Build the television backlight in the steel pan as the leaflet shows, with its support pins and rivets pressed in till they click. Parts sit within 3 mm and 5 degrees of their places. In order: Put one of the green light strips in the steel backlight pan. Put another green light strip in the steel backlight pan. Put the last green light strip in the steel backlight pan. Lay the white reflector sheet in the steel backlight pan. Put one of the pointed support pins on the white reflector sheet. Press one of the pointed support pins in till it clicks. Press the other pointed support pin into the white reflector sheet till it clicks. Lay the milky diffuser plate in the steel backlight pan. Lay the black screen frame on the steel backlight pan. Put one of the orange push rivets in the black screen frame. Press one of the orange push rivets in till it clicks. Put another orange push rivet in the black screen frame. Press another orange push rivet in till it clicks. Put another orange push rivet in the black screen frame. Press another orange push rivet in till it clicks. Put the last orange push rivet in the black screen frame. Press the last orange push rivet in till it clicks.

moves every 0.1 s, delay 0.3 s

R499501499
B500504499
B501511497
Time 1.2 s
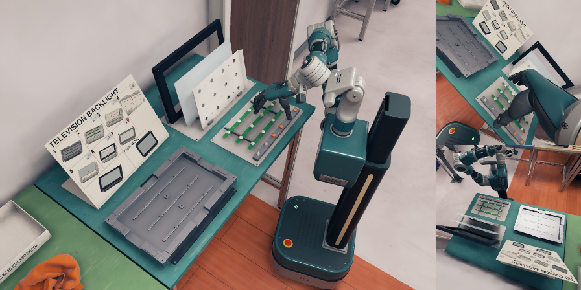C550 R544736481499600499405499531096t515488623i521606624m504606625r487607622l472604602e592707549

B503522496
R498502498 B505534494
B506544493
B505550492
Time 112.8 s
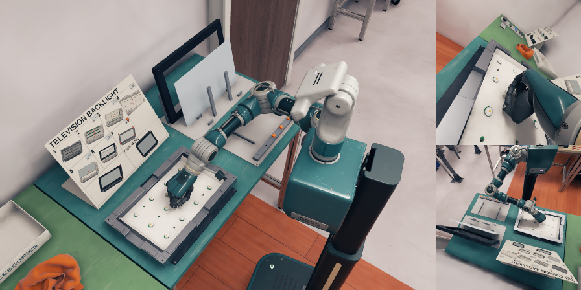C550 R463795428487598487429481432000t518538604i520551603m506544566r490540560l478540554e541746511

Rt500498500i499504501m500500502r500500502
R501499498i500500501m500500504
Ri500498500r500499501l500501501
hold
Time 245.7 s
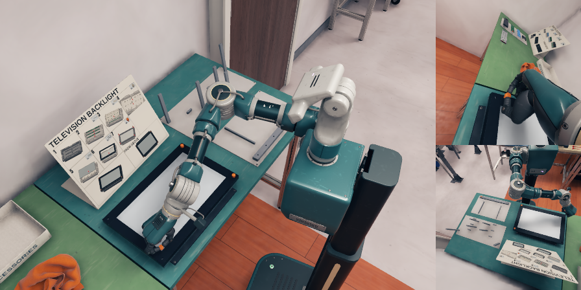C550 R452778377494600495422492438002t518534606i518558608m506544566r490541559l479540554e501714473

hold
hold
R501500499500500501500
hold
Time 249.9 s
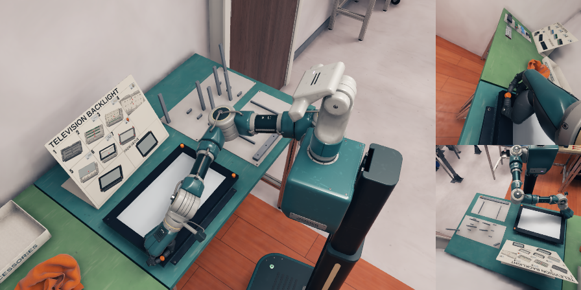C550 R452791376494600495422492438005t517532606i519559608m506545563r490543557l478542551e504738471

Rt500497500m500500506r499499504l500498505
Rt500499500m500500506l500499503
R501498499m500499505r500500502l500500502
R500491499t500501500r500500502l501500502e501504500
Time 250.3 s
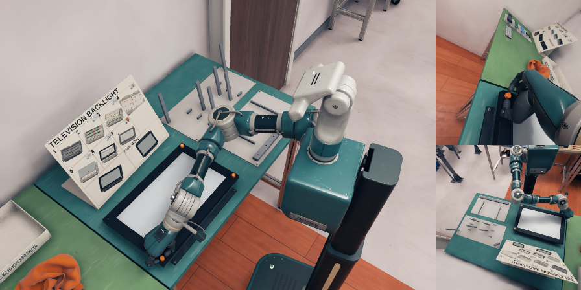C550 R452791376494600495422492438011t517528606i518564608m506544568r490542560l478540554e504738471

R497490496r500500502e501507497
R492496493t500501500m500500501r500500502e498505491
R491504492r500500502l500500502
R495510495
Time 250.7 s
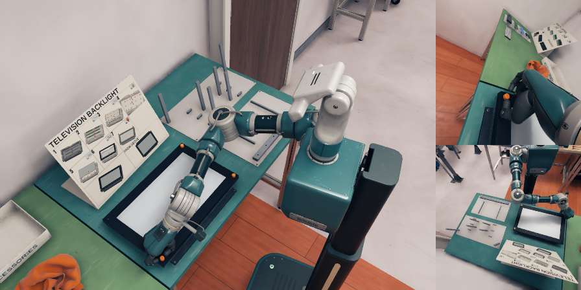C550 R452789375493600495422492438011t517528607i518565608m506543573r490542563l478540557e504738471

R499513498r500499501
R500517499t501500501r500499501
R500518499
Rt501498504
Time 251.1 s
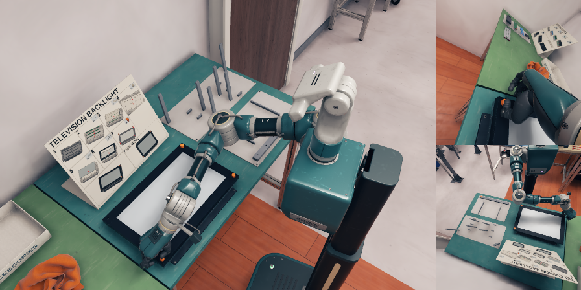C550 R449789373493600495422492438009t517529605i518565608m506543574r490541565l478539559e504740467

Rt502497505
Rt502496506
Rt502496507
R499509498t502495507
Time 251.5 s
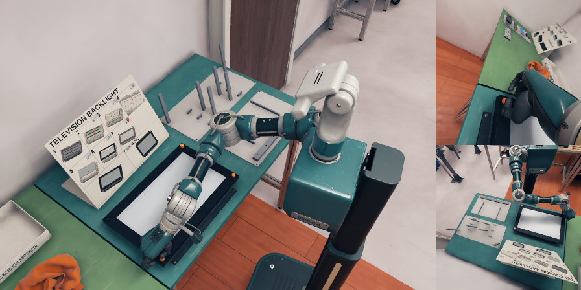C550 R449790374493600495422491438008t516531602i518565608m506543574r490541566l478539560e504741467

R499497498t502495508
R500483499500500500500
R503467502t502496504
R511461513t500500499e500476518
R521471527t499503497e507481530
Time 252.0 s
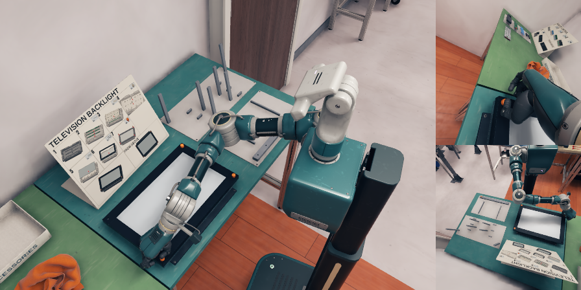C550 R449789373494600495422492438010t517529606i518565608m506543574r490541566l478539560e503740467

R527485539t499503497e516490542
R531496546t499502498e523496547
R533500547
R533501547
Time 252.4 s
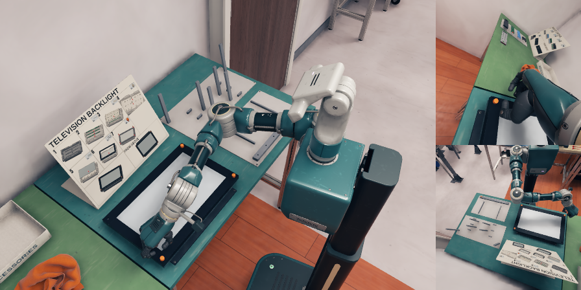C550 R453775380493600495422492438011t518528608i518565608m506543574r490541566l478539560e506733478

R533502546
R532502546
R532502546e543492542
R532501546
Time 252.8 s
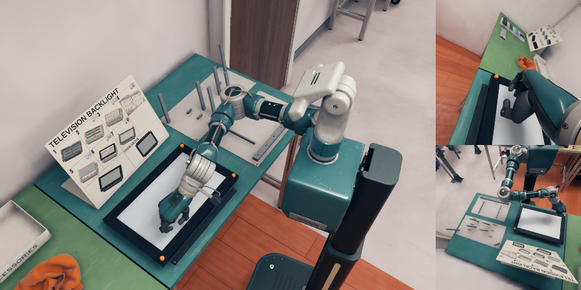C550 R466774400493600495422491438010t517529607i518565608m506543574r490541566l478539560e519733498

R533501546
R533502546
R532502546
R532502545
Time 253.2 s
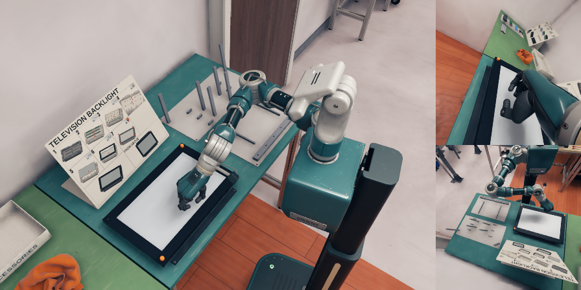C550 R479774419493600494422491438010t517529607i518565608m506543574r490541566l478539560e538731515

R532501544
R533501544e570481515
R533501545e573480509
R534501544e573480502
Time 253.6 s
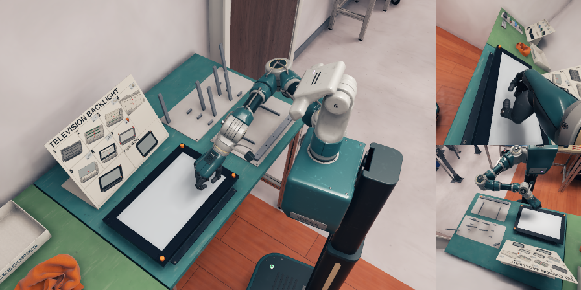C550 R490775437493600495422491438010t517529607i518565608m506543574r490541566l478539560e557729524

R534501543
R534501543
R535501543
R536501543
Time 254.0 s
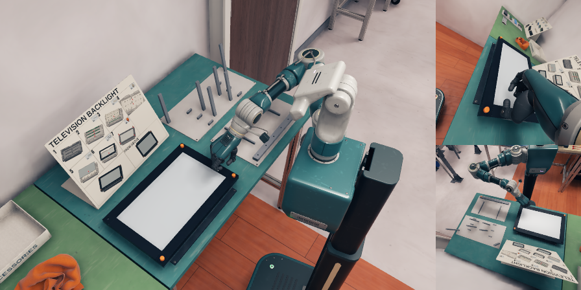C550 R504775456493600495422491438010t517529607i518565608m506543574r490541566l478539560e586722528

R536501542
R536501541
R536501541
R538501541
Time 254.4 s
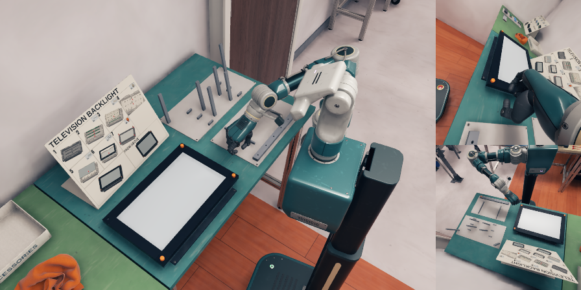C550 R518775474493600495422491438010t517529607i518565608m506543574r490541566l478539560e613716522

R538501541e535496473
R538501541
R537500541500499500500
R537500541
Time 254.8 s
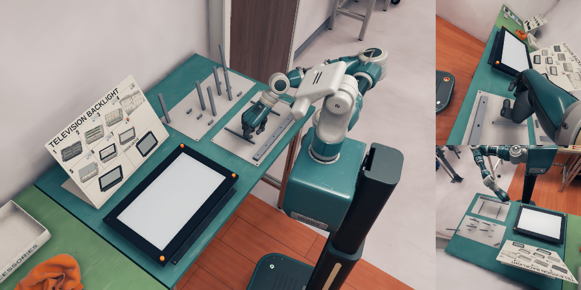C550 R533775492493600495422492438010t517529607i518565608m506543574r490541566l478539560e632710512

R537501541
R537502542
R537501542
R537501542
